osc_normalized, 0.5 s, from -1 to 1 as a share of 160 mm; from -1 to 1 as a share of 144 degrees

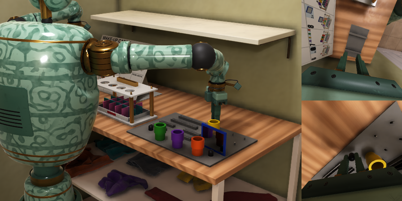R 472 -491 57, 1 0 -100, -74 -68 -1, 19. L 589 288 228, -1 0 -100, -95 32 1, 27. Base. Camera -1055 -1008 685, 83 44 -33, 47 -88 -1

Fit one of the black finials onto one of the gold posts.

[0.132, 0.684, 0.217, -0.009, -0.016, 0.002, 0.99, 0.000, 0.000, 0.000, 0.000, 0.000, 0.000, 0.52, 0.000, 0.000, 0.000]
